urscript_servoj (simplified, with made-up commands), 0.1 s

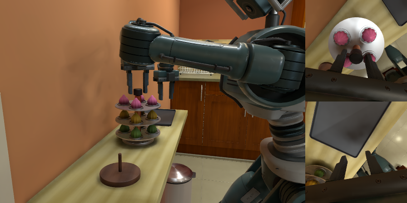R joints 102 59 -97 119 -82 90 -76, 392 -236 982, -1 1 -100, -70 -71 0, 46. L joints 99 13 -82 87 -82 100 -159, 449 2 1048, 0 0 -100, -81 -59 0, 45. Torso joints 378. Base. Camera 188 800 1188, 24 -95 -21, -97 -25 1
right: servoj([1.7874, 1.0321, -1.6993, 2.0714, -1.4370, 1.5673, -1.3348])
right: rq_move(149)
left: servoj([1.7212, 0.2309, -1.4367, 1.5122, -1.4290, 1.7516, -2.7776])
left: rq_move(150)
set_torso([0.378])
set_base([0.000, 0.000, 0.0000])

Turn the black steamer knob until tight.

left: servoj([1.7165, 0.2463, -1.4359, 1.5372, -1.4415, 1.7341, -2.7530])
set_base([0.000, 0.000, -0.0002])
